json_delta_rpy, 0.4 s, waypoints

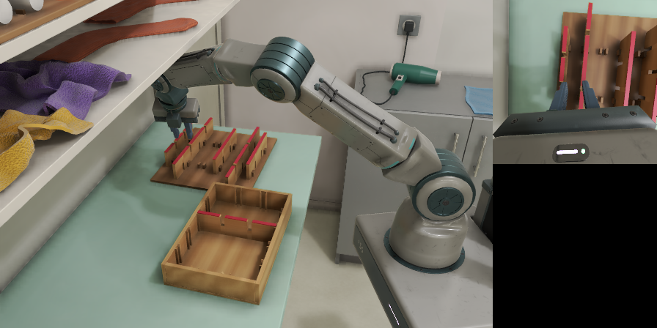R 561 -437 951, -10 -39 -91, -97 24 1, 26. Base. Camera 523 726 1561, -10 -84 -53, -99 12 -1

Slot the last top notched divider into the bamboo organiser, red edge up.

{"arm": {"position": {"x": 12.5, "y": -41.9, "z": 0.3}, "rotation": {"roll": -0.4, "pitch": -0.1, "yaw": -9.5}}}
